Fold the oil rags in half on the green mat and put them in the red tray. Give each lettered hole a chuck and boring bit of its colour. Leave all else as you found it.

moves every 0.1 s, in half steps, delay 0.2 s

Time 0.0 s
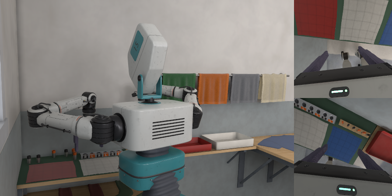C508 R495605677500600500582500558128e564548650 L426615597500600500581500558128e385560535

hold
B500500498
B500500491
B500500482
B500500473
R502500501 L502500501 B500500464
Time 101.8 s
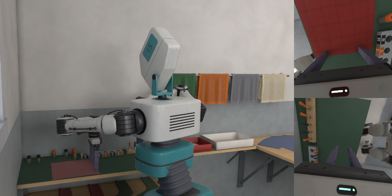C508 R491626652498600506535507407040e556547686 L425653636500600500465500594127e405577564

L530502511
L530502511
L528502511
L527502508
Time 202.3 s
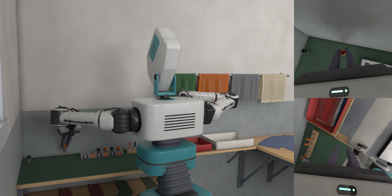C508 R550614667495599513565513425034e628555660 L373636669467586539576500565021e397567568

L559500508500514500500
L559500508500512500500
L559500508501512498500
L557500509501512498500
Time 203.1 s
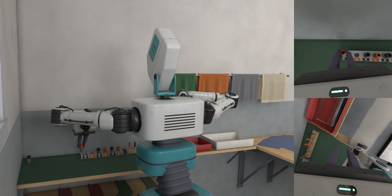C508 R550614667495599513565513425034e628555660 L398636673475585545587500549021e397567570

L536504512500506500500
L532506512500504500500
L528510511
L524512509
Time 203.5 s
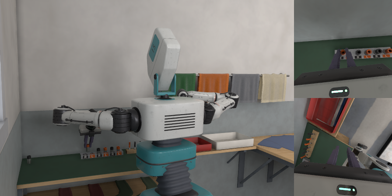C508 R550614667495599513565513425034e628555660 L407637675478585547591500542021e399567574

L513508505
hold
L500500500
hold
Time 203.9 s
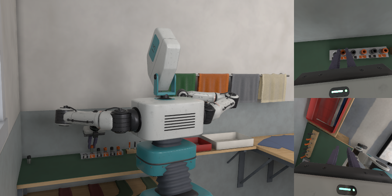C508 R550614667495599513565513425034e628555660 L412639678478585547591500541021e400569577

hold
L500502500
L499506502
L499508502
L500510500
L500512500
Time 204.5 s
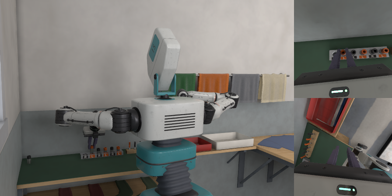C508 R550614667495599513565513425034e628555660 L412640678479586547591500541021e400569577

L500512500
L500518500e501500503
L500522500499500497500
L499514502
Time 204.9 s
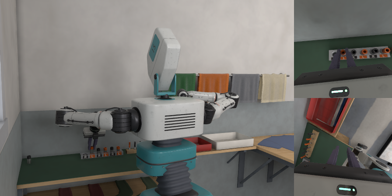C508 R550614667495599513565513425034e628555660 L412641678478585547591500541021e400570577

L500508500
L499510502
L499510502
hold
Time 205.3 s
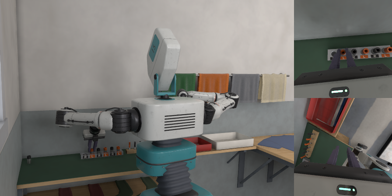C508 R550614667495599513565513425034e628555660 L412645678479586547591499541021e400570578

hold
L500506500
L499502502500500500514
hold
hold
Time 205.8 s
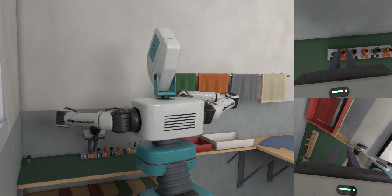C508 R550614667495599513565513425034e628555660 L413645678479586547591499541021e400570578

hold
L501500498
hold
hold
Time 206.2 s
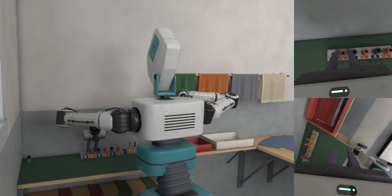C508 R550614667495599513565513425034e628555660 L412645678479586547591499541035e400571578

hold
L501484496
L504468491
L504464489
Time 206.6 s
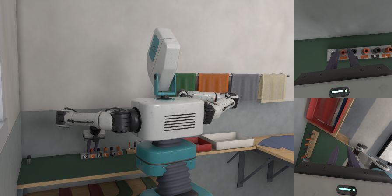C508 R550614667495599513565513425034e628555660 L413645678479586547591499541035e400571578

L502468490
L500476489500498500500
L494484487500496500500
L481490482500492500500
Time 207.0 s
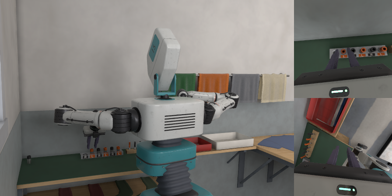C508 R550614667495599513565513425034e628555660 L413637676479586547591499542035e399567575

L464492477500490500500
L452496475501490503500
L449498472501490503500
L449500472502488501500
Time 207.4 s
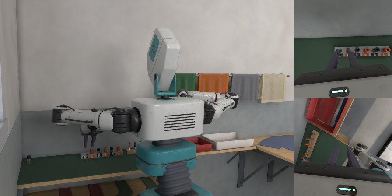C508 R550614667495599513565513425034e628555660 L407635671476585546588499547035e398566572

L450498474502484501500
L449500476501482503500
L447500475501482503500
L444502472501482503500
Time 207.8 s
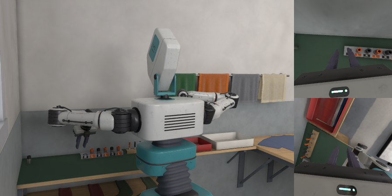C508 R550614667495599513565513425034e628555660 L396635665470584545583500556035e396566564

L444500472503482503500
L444500472503482503500
L442500471501480503500
L442500471501480503500e496492483
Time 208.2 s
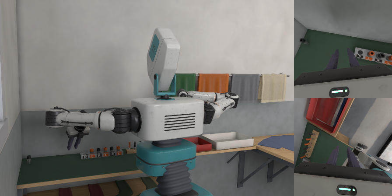C508 R550614667495599513565513425034e628555660 L384635659462583541574500567035e394567559

L442502473503482503500
L444500474503482503500
L442502473501480503500
L441502475503480503500
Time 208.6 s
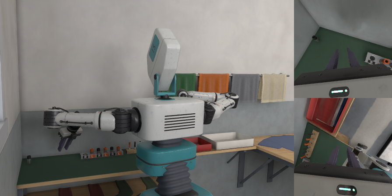C508 R550614667495599513565513425034e628556660 L373635654456582537565500576035e394566555

L443502476503482503500
L445500477503482503500
L444500478501482503500
L443502480501486503500
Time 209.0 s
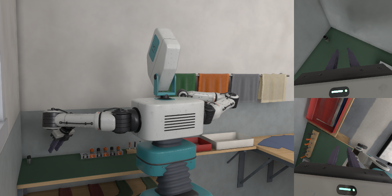C508 R550614667495599513565513425034e628556660 L359635647448580531552500586035e394567552

L442502484501490503500
L439502487501490503500
L441502492501492503500
L444504496501492503500
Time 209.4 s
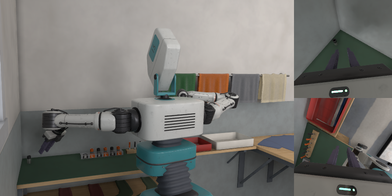C508 R550614667495599513565513425034e628556660 L347636643445579527544500590035e394568552

L449504500501492503500
L455504500501492503500
L461506500501492503500
L471510502
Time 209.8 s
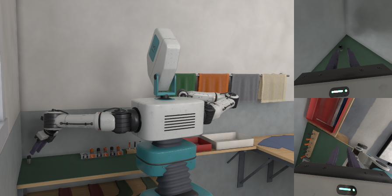C508 R550614667495599513565513425034e628556660 L334637642441578523537500593035e394569555

L477516504499498502500
L481522505
L485530505
L487534506
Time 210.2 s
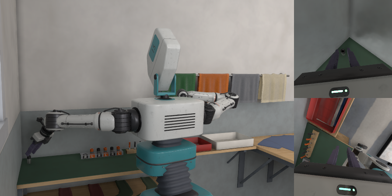C508 R550614667495599513565513425034e628556660 L327640642440577521534500594035e395571559

L492532505
L497520503
hold
hold
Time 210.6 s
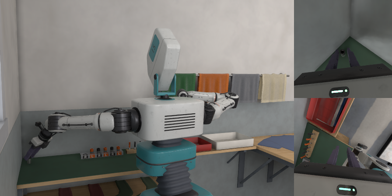C508 R550614667495599513565513425034e628556660 L325647643440577521534500594035e396574563

L498500499500500500465
L498500499
hold
hold
hold
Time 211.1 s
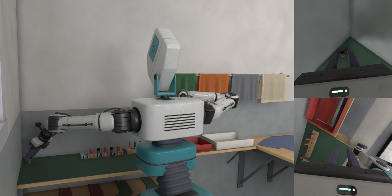C508 R550614667495599513565513425034e628556660 L325647644440577521534500594035e396574564

hold
hold
hold
L503486497
L508472497
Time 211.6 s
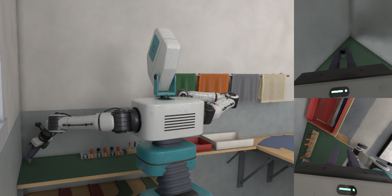C508 R550614667495599513565513425034e628556660 L325647644440577521534500594021e396574564

L512466496
L516470498
L522476498500504500500
L532480501500508500500
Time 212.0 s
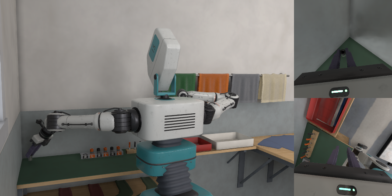C508 R550614667495599513565513425034e628556660 L327641643440577521534500594021e395572561

L541484505500508500500
L550488509500508500500
L553490512500510500500e498488484
L554494514500512500500e498488489
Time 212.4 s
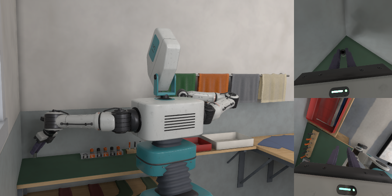C508 R550614667495599513565513425034e628556660 L335637644441577525539500592021e394570557

L555496519501514498500
L556498522500518500500
L555498525500520500500
L556500526500520500500
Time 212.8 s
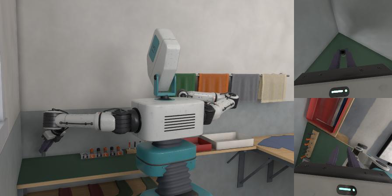C508 R550614667495599513565513425034e628556660 L347636647444577531548500588021e394568554

L558500527500520500500
L561500526500520500500
L561498526501520498500
L558498527501522498500
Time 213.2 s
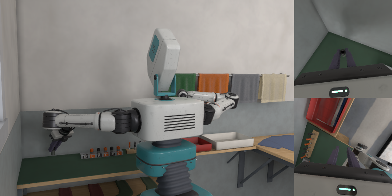C508 R550614667495599513565513425034e628556660 L359636653449576539561501579021e394568553

L558500527500522500500
L558500527500520500500
L556500526500520500500
L555500525500518500500
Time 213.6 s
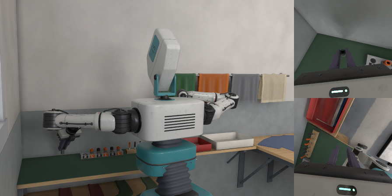C508 R550614667495599513565513425034e628556660 L371636658455577546571500570021e394568554

L553500525500516500500
L550500526500516500500e503492520
L548500527500516500500
L545500528500514500500
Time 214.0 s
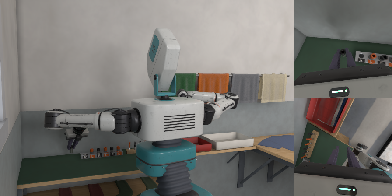C508 R550614667495599513565513425034e628556660 L384636665462577552581500558021e394569557

L542502525500514500500
L539502521500512500500
L536504518501508498500
L533506515501506498500
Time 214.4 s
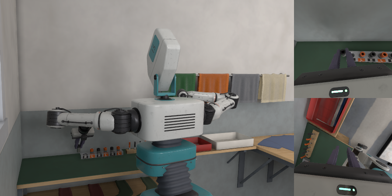C508 R550614667495599513565513425034e628556660 L394636671468577556587501549021e395568562

L527510513500504500500
L524514509
L515510506
hold
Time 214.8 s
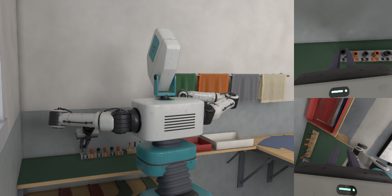C508 R550614667495599513565513425034e628556660 L400638674471577557589500545021e396569566

hold
L498502499
L498506499
L501508498
L501510498
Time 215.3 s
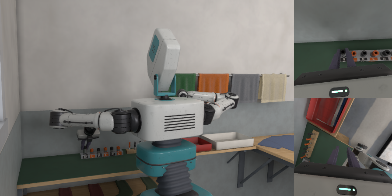C508 R550614667495599513565513425034e628556660 L402640674471577557589500545021e396570567

L500512500
L500514500
L500514500
L500512500
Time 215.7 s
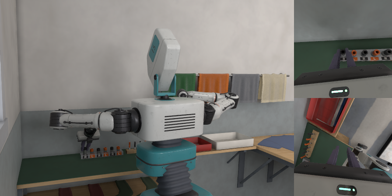C508 R550614667495599513565513425034e628556660 L402642674471577557589500545021e397571567

L500510500
L500512500
L500510500
L500508500
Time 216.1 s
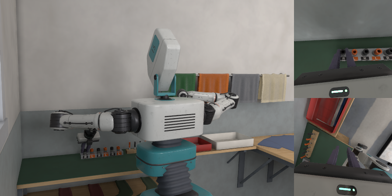C508 R550614667495599513565513425034e628556660 L402644674471577557589500545021e397572568

hold
hold
L500504500
L500500500498500499514
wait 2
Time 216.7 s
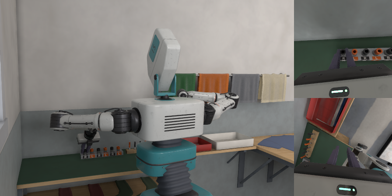C508 R550614667495599513565513425034e628556660 L402645674471577557589500545021e397573568

hold
hold
hold
hold
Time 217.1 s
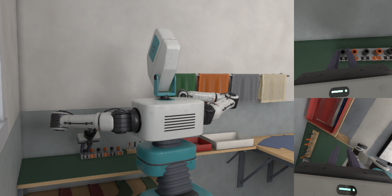C508 R550614667495599513565513425034e628556660 L402645674471577557589500545029e397572568

hold
L501484492
L503470486
L506462485
L508464486
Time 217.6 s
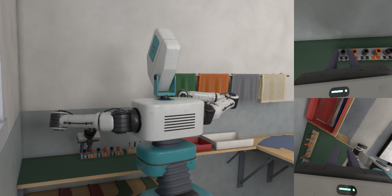C508 R550614667495599513565513425034e628556660 L402643673471577557589500545035e397572567

L508470486496496499500
L511476487493494495497
L520480488490494494500
L528482489490494494500
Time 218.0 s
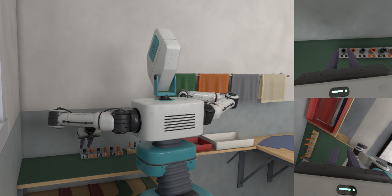C508 R550614667495599513565513425034e628556660 L404636670471578555588500547035e396569565

L539484494488494493500
L548484499488494493500
L556486504488492493500
L562490505488492493496
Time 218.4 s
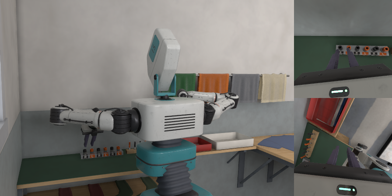C508 R550614667495599513565513425034e628556660 L410632668472583548586500551032e397565568

L565490508490494492500e525482552
L566492512490494492500
L565496514490494494500
L565498514491496495500
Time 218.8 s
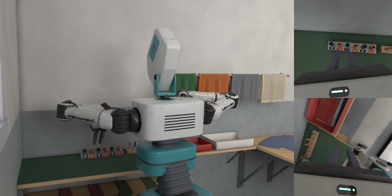C508 R550614667495599513565513425034e628556660 L425629670475589538583499556028e401562579

L559498514493496495500
L549500512495496496497
L529500507496498499500
L510500502498500499497
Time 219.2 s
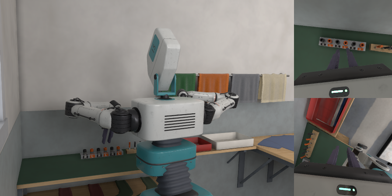C508 R550614667495599513565513425034e628555660 L437629673477592532581500558028e408561591

hold
hold
hold
hold
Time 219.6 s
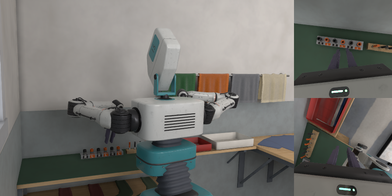C508 R550614667495599513565513425034e628555660 L441629674478593530581500559025e410561594

B500500495
B500500482
L501500503 B500500464
B500500449
R504500500 L504500501 B500500441
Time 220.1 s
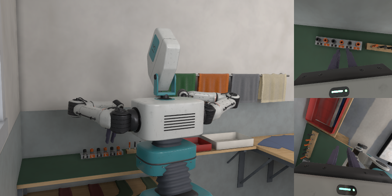C508 R553614667495599513563513424034e631555658 L443629676479593531582500557025e411561596

R503500499 B500500440
B500500446
B500500458
B500500474
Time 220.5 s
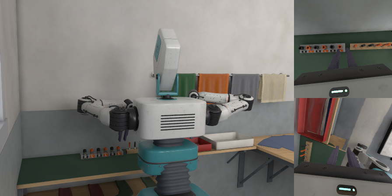C508 R570614661497599514549513414034e646556639 L464629689484593534591500543025e419561616

L498500499
R497500501 L496500499
hold
hold
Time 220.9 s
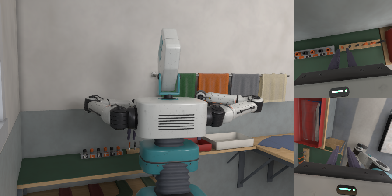C508 R579614657499599514541513410034e652556628 L476629694487593535594500534025e424561626

hold
L498506506
L496514511
L496520516
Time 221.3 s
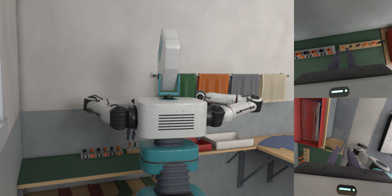C508 R578614657499599514542513410034e651556629 L475629694487593535594500535025e423561626

L498522516
L497524514
L496526511
L496528509
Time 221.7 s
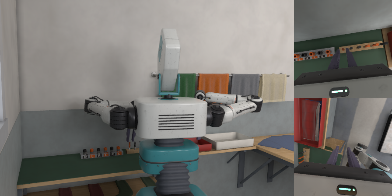C508 R578614657499599514542513410034e651556629 L474633697487593535594500535025e425563626

L497528507
L498524506
L500520504
hold
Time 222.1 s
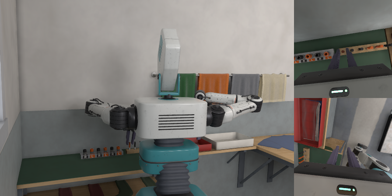C508 R578614657499599514542513410034e651556629 L473639699487593535594500535025e425566627

L500502500
hold
L498500499
hold
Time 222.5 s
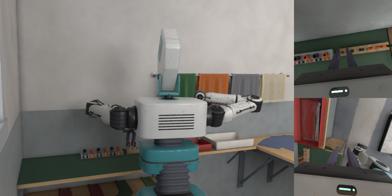C508 R578614657499599514542513410034e651556629 L473641700487593535594500535025e426567627

hold
L500500500500500500475
hold
hold
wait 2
